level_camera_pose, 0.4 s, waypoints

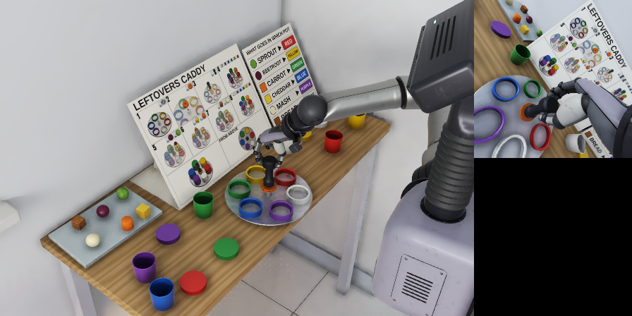R 79 833 1058, 1 100 -1, -88 1 48, 30, tips 11 19 104, 20 61 105, 5 63 105, -9 34 49. Base. Camera 950, 0 61 79, 100 0 0
R520708514501600499412501548030t500500500i500500500m500500500r500500500 B500500500

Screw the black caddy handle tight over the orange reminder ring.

R519708515500600500492500600015t505524492i498486497m500484495r500501499
